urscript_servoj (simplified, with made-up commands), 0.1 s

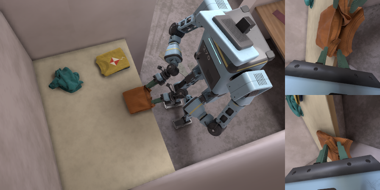R joints 26 26 -67 107 -27 -63 -14, 416 -64 37, 82 14 -55, -55 0 -83, 30. L joints 28 25 -70 106 -27 -65 -12, 417 59 37, 83 -13 -54, -55 0 -84, 30. Torso joints 511. Base. Camera 842 534 1670, -21 -31 -93, -94 31 11
right: servoj([0.4536, 0.4472, -1.1665, 1.8685, -0.4627, -1.0970, -0.2420])
right: rq_move(184)
left: servoj([0.4932, 0.4402, -1.2158, 1.8554, -0.4690, -1.1281, -0.2066])
left: rq_move(184)
set_torso([0.511])
set_base([0.000, 0.000, 0.0000])

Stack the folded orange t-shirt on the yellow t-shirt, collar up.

right: servoj([0.4322, 0.4514, -1.1722, 1.8820, -0.5114, -1.0967, -0.2242])
right: rq_move(179)
left: servoj([0.4741, 0.4446, -1.2226, 1.8731, -0.5095, -1.1360, -0.1955])
left: rq_move(180)
set_base([0.000, 0.000, 0.0001])
